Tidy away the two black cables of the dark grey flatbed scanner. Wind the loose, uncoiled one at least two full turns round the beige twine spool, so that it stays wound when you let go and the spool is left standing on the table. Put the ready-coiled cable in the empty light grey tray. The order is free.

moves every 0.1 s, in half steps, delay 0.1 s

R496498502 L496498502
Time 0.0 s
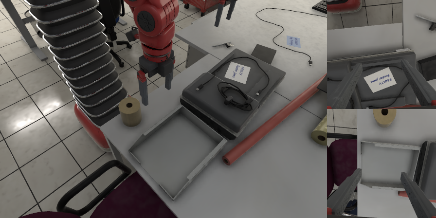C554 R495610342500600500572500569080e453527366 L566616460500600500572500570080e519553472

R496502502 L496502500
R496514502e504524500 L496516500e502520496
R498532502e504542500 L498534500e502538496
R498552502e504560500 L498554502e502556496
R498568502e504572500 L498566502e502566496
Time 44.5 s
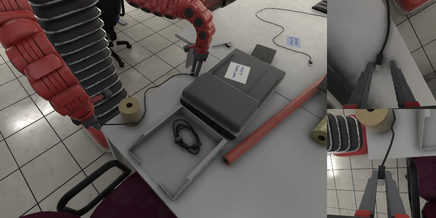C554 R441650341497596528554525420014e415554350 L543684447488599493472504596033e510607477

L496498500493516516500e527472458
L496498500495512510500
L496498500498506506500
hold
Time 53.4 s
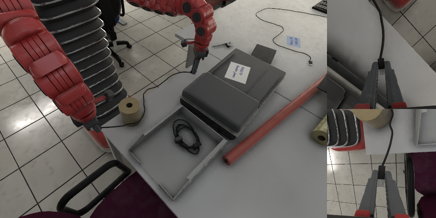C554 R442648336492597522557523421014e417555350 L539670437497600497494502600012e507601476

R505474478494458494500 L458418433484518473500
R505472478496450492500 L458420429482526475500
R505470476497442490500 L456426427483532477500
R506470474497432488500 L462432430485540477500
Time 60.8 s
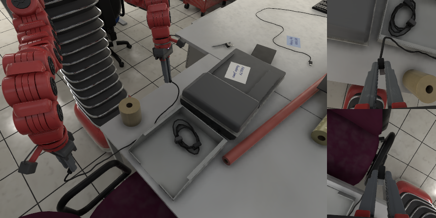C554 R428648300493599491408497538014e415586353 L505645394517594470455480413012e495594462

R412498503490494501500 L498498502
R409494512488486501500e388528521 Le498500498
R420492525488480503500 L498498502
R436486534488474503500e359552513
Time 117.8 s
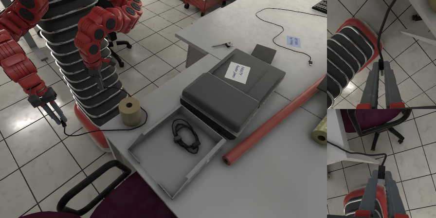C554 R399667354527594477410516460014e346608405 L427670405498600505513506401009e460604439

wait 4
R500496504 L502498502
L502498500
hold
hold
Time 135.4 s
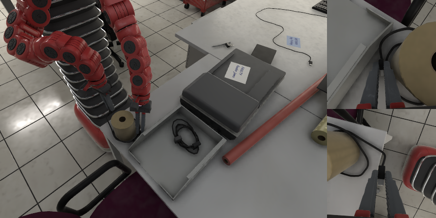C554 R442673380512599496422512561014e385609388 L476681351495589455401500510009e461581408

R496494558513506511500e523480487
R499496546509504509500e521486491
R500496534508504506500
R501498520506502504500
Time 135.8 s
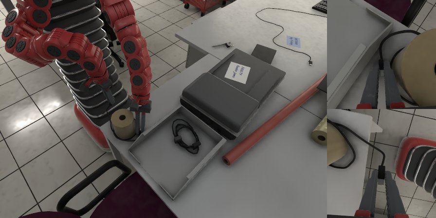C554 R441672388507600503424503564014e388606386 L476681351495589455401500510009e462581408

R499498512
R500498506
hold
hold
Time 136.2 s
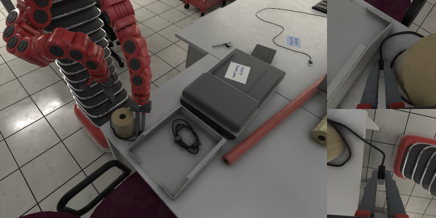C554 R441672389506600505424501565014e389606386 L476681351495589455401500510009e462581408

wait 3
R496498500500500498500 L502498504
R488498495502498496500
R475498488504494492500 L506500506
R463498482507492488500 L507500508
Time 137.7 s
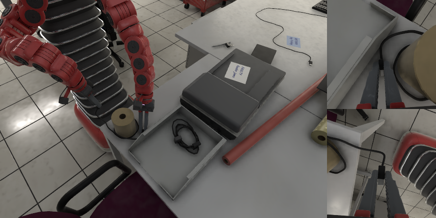C554 R426672380523596515417511555014e364608390 L480682353495589455401500510009e463583410

Re488512505 L502498504
hold
hold
hold
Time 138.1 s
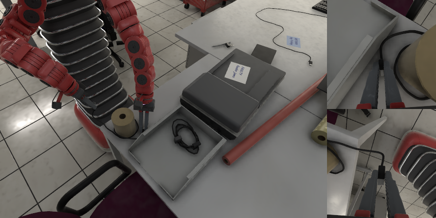C554 R423673379526595517416513552014e362610390 L480682354495589455401500510009e463583410

hold
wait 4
L500496502500500500511
hold
hold
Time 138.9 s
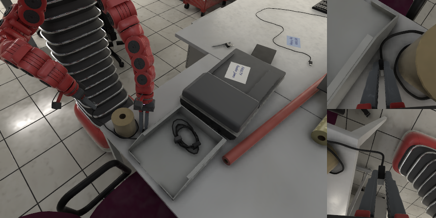C554 R423673378526595517416513553014e362610390 L480682354495589455401500510020e463582410

L500498502
hold
hold
hold
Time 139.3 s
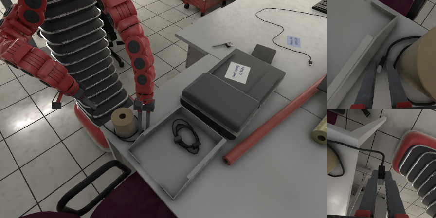C554 R423673378526595517416513553014e362610390 L480682354495589456401500510020e463583410

L500498502500506500500
L500498500500514500500
L500500500500526498500
L502500498500534498500
L500502500500534500500
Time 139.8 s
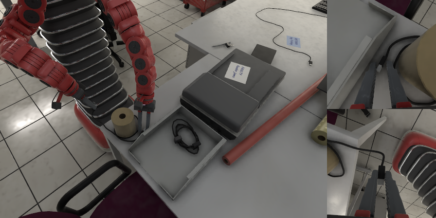C554 R423673378526595517416513553014e362610390 L480682353492590456402500518020e464585410

L500500500500530500500e515534511
hold
L498500504500512500500
hold
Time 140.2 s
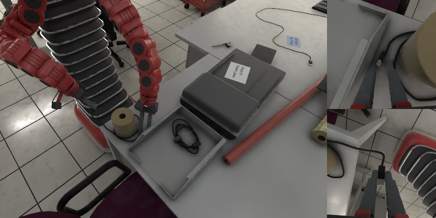C554 R423673378526595518416513553014e362610390 L480683353486590459405500533020e466588411

L498496502
hold
hold
L500498502
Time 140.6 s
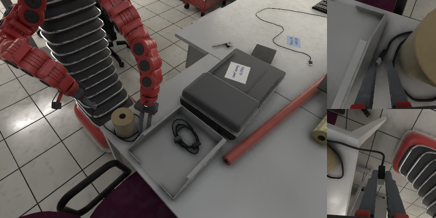C554 R423673378526595517416513553014e362610390 L480683353485590459406500534020e466589411

hold
hold
hold
hold
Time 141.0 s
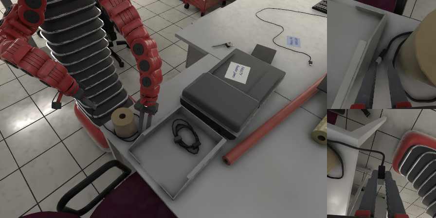C554 R423673378526595518416513553014e362610390 L480683353485590459406500534020e466589411

L502494504498502498500
L502490504498506498500
L500484502496514494500
L498480500495520492500
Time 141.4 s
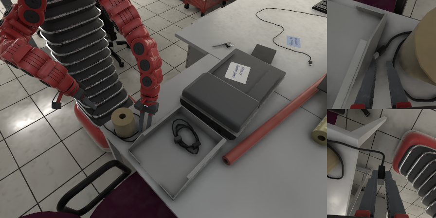C554 R423673378526595518416513553014e362610390 L480682353485590458407501536020e466588412

L496480498495526490500
L494484494495528488500e492512507
L491490489495530488500e494524508
L487494485495532488500
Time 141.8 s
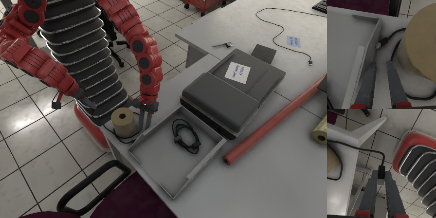C554 R423673379526595518416513553014e362610390 L479680352485590458413508549020e465589413

L485496483497528488500
L489498487497522490500
L492500494
L496498498
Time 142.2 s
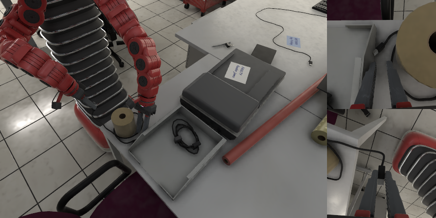C554 R423673378526595518416513553014e362610390 L478680349485590459421514560020e464592413

hold
hold
hold
L498494502500504504500
L496492500498506506500
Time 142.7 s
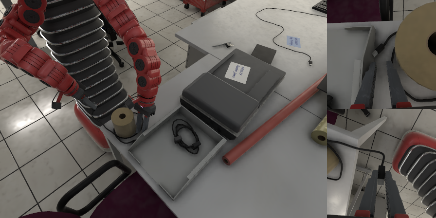C554 R423673378526595518416513553014e362610390 L477680349484590459422514561020e464593413

L494488498495512512500
L490484495493514516500
L490484495493516518500
L492484496493512514500
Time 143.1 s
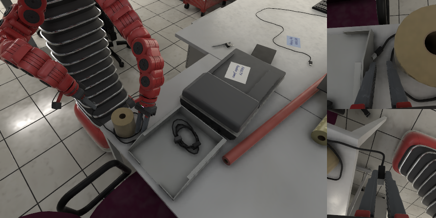C554 R423673378526595517416513553014e362610390 L476678348476587458425511565020e469595414

L492490502495508510500
hold
hold
hold
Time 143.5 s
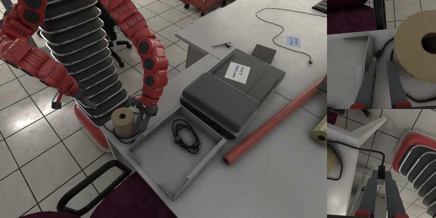C554 R423673378526595518416513553014e362610390 L475677348471586457427509568020e471596415

hold
R500496502
Re500506496 L500496502e504508500
Re500514494 Le500512502
Re500522492 Le496516500
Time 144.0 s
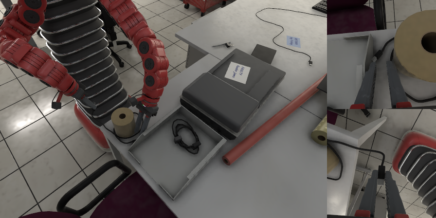C554 R423673379526595517416513553014e362610390 L475677348471585457427509568020e471597415

Re501526490 L500498502e496514500
Re503526488 Le496514498
R500498502
hold
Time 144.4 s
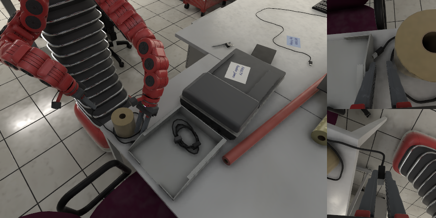C554 R423672378526595517416513553014e362614389 L475677348471585457427509568020e470599416

hold
hold
hold
hold
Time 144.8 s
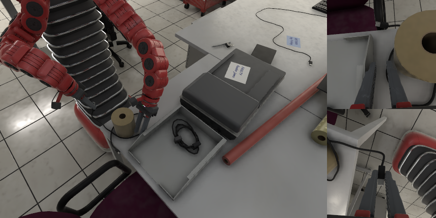C554 R422673378526595518416513553014e362614389 L475677348471585457427509568020e470599416

hold
hold
hold
hold
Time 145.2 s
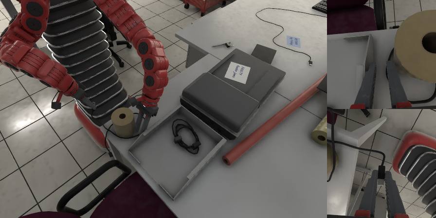C554 R422673378526595518416513553014e362614389 L475677348471585457427509568020e470599416

hold
hold
hold
hold
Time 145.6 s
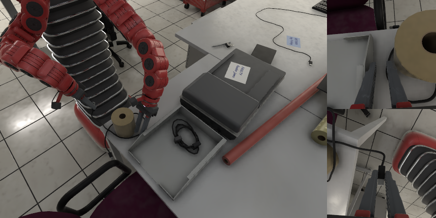C554 R422673378526595518416513553014e362614389 L475677348471585457427509568020e470599416

hold
hold
hold
R498498500498498498500 L502488504502504500500
R494498496496494496500e486490497 L504474506506508498500
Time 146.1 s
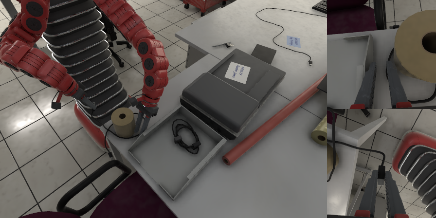C554 R422673378526595518416513553014e362614389 L475677348471585457427509568020e470599416

R487498487493488492500 L507450510514516497500
R479500481489482487500 L511430515520522495500
R473500476485476483500 L511416521524528493500
R472500472483474481500 L511408523527534490500
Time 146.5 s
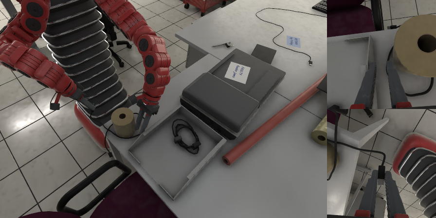C554 R420673376529595516413518546014e357613390 L476671349469589466433505574020e473593412

R472500472483472481500e462508524 L509410525521544479500
R472500474483474481500 L502420528516556471500
R479500479487480485500 L492432526505572458500e465482490
R485498485489486489500 L480448525497586450500e438490504
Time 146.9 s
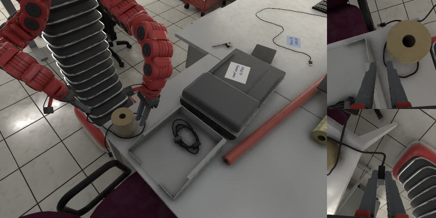C554 R416673372536592513410531532014e351614394 L477658352474595482452504588020e472587409

L469460522489600443500e421498519
R494496496496496498500 L459466518486612441500e434516538
R498498500 L447470513483624443500e457532545
L435480514487632445500
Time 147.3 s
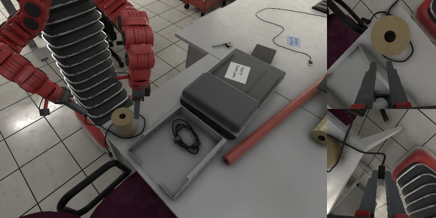C554 R415673370539591511410535526014e350614394 L473651355494599484504516599020e463589414

L419488515495638454500
L407494514504640460500e459524512
L401498510514640467500e436506490
L401506510522636471500e417492479
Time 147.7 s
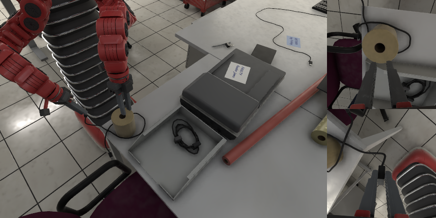C554 R415673370539591511410535526014e350614394 L462649356506598480571510570020e458593418

L405514508526628476500e406490468
L415522507525618478500e398488470
L428532506523606481500e407498474
L442542504519594485500e417502481
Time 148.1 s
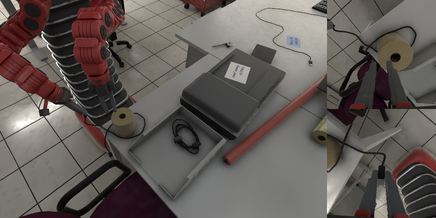C554 R415673370539591511410535526014e350614394 L448652357508599487599493510020e444592413

L460558506515580487500e441522486
L476572505511570491500e462534496
L490580501506560492500
L500580500502552496500
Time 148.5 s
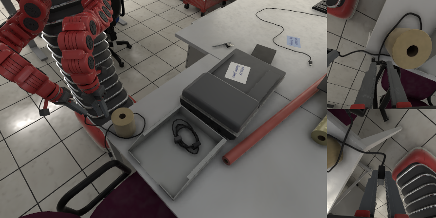C554 R415673370539591511410535526014e350614394 L441661357510599492593488467020e436596412

L506568502502540496500
L506552502500530498500
L506530502500518498500
hold
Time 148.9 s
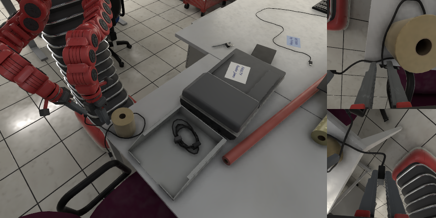C554 R415673370539591511410535526014e350614394 L442672357510599492584487447020e436601412

L500504500498504500500
hold
hold
hold
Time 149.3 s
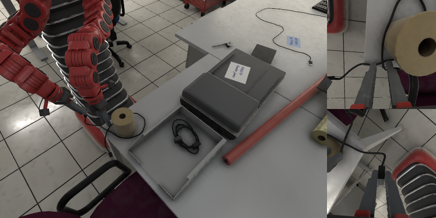C554 R415673370539591511410535526014e350614394 L442673357510599491582487445020e436602413

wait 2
L502502502
L502508502
L504518500
L504528500
